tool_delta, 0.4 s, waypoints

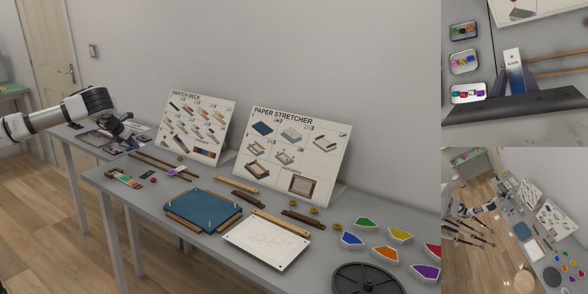R -429 620 1449, 36 82 45, 78 0 -62, 33. Base. Camera 680, -1 41 91, 100 3 0

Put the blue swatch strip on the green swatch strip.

R490521460519500473468
